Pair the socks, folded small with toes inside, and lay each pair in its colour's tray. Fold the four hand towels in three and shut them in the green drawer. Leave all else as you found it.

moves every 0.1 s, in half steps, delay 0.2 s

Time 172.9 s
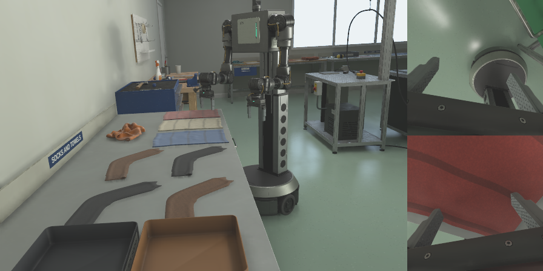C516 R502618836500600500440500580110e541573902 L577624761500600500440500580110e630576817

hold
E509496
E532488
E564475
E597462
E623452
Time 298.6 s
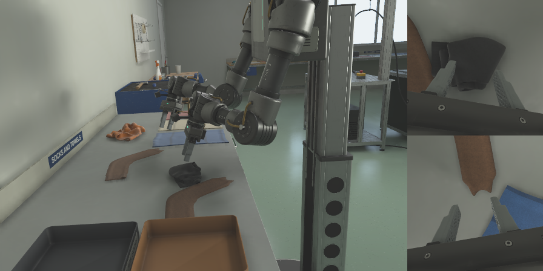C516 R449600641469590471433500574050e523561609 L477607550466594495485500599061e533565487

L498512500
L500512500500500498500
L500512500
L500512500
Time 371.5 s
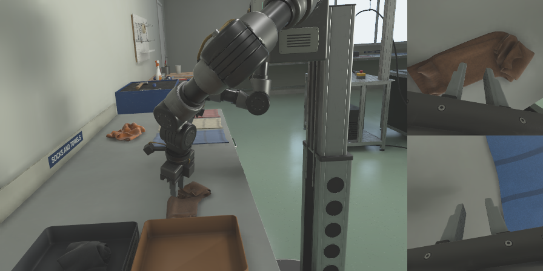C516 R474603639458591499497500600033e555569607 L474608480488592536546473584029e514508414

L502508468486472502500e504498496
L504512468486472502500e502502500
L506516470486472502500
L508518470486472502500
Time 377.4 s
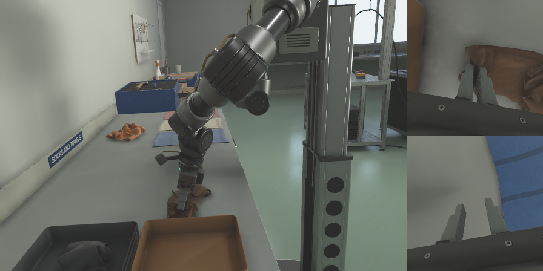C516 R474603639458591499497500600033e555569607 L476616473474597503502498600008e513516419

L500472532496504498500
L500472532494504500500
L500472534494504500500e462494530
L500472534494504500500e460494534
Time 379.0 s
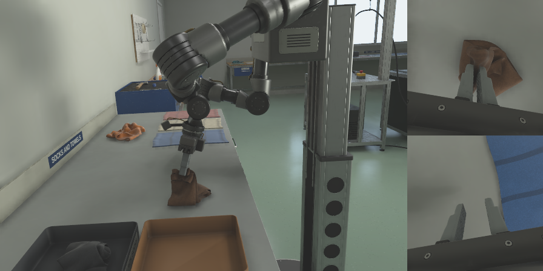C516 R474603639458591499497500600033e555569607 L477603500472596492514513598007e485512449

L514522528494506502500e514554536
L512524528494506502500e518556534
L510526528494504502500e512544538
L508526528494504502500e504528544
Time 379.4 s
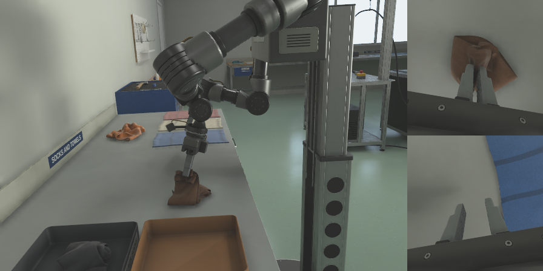C516 R474603639458591499497500600033e555569607 L480607506472595488517517597007e483517460

L508528530494504502500
L510530530494506502500
L512536526494506502500e500516548
L510534524494504502500e494506548
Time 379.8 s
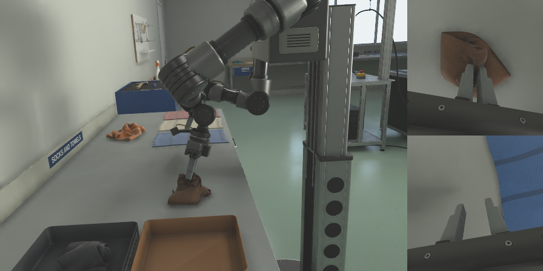C516 R474603639458591499497500600033e555569607 L481612511470594485519521596007e485524468

L504522516e496502532
Le498500510
hold
hold
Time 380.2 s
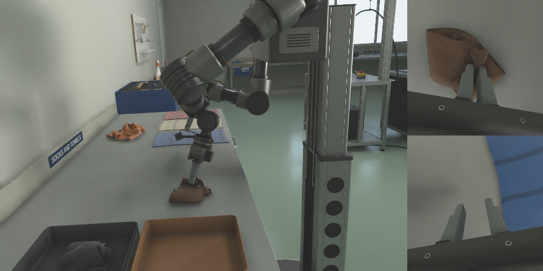C516 R474603639458591499497500600033e555569607 L483618516469593482522525594007e485527477

hold
hold
hold
L500504502502502500500
L500508502504504500500
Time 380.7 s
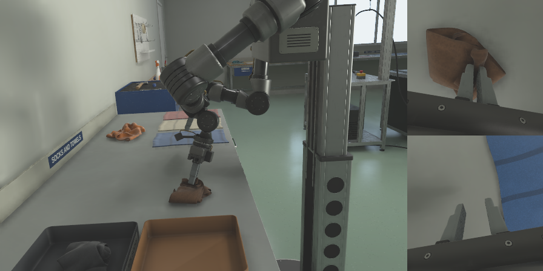C516 R474603639458591499497500600033e555569607 L483618516469593483522525594007e484527477

L502508502506504498500
L502504502506504498503
L502502504
L502502508502504500514
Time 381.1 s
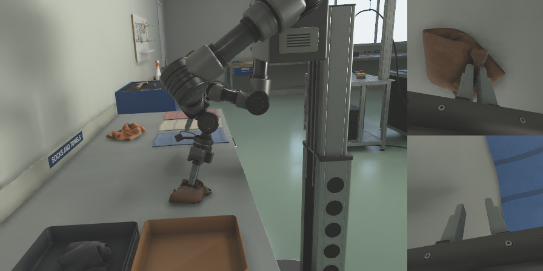C516 R474603639458591499497500600033e555569607 L483619517469594485524523594007e485527475

L504500510
L504500508502502500510
L504500508502502498500
L502496506502504498504
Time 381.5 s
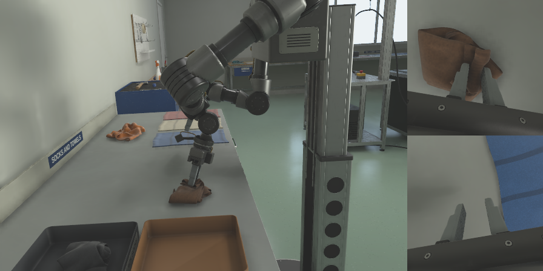C516 R474603639458591499497500600033e555569607 L483619518469594488526521594021e485527474

L502478506504512498500
L502458504506518496504
L500446504508524494500
L500446504508526494500e482456464
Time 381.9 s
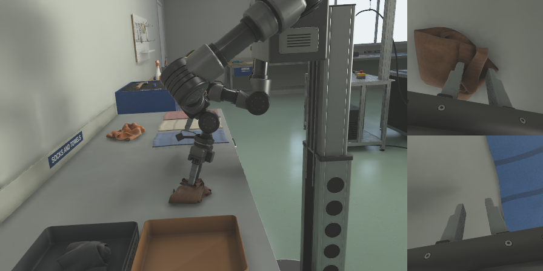C516 R474603639458591499497500600033e555569607 L484618519470595491530519594036e485526473

L500462502504528494500
L502482500498532494503
L500494498494534494500
L500494498494536494500
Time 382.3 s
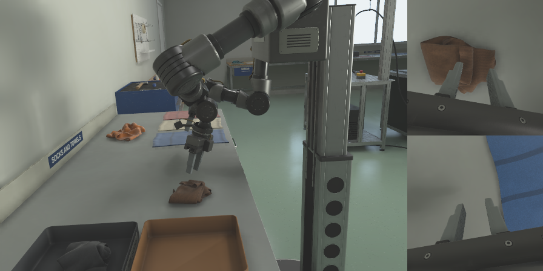C516 R474603639458591499497500600033e555569608 L484608520473596500547513587040e481518466

L500494496496536494500
L500496494496536492503
L498496492496536494500
L498494494496536494500
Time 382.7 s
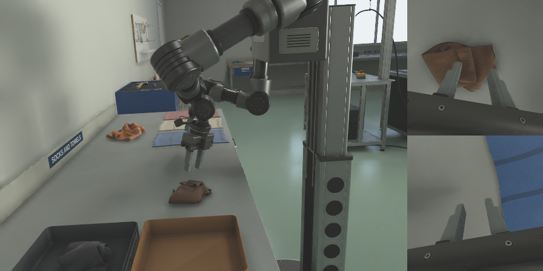C516 R474603639458591499497500600033e555569608 L484607520477597503568514572043e481515463

L498496492496534494500e494478488
L496496490496534494500e494476490
L496498486494536494500e496482488
L496498486494536494504e498486486
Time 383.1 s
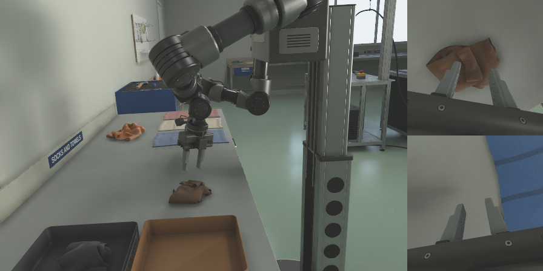C516 R474603639458591499497500600033e555569608 L484606518483598505584512553046e480512460

L496498484496534494500e500486488
L494496484496534494500
L494498482496536494500
L494500482494536494500
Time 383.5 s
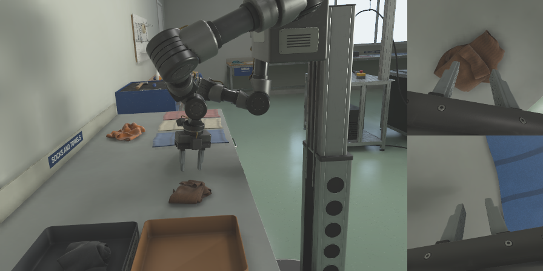C516 R474603639458591499497500600033e555569608 L483605515488599505595510530050e480509457

L494500480494534494500
L494498480496534494504
L492498478496536494500
L492498476496536494505
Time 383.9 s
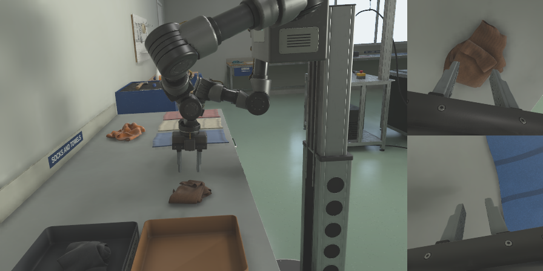C516 R474603639458591499497500600033e555569607 L482605512493600504599507508050e480506455

L492500476494534494500
L492500476494532494500
L496500486498522496500
L498500494
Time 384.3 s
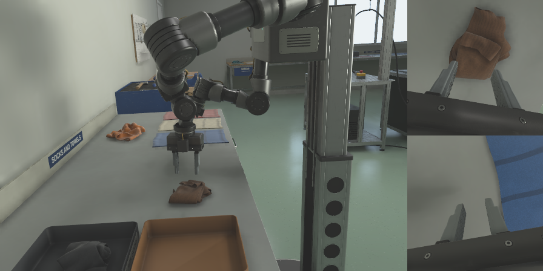C516 R474603639458591499497500600033e555569607 L480605507499600502598502479055e479503453

hold
hold
hold
L500502500
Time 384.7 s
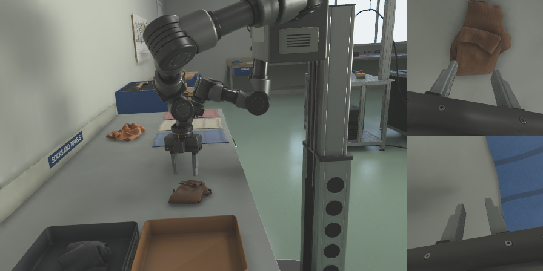C516 R474603639458591499497500600033e555569607 L479605505500600501595500470055e479502453

L502506500e496496508
L502510500e498502508
L502512502498500502500
L502512502
L502512502
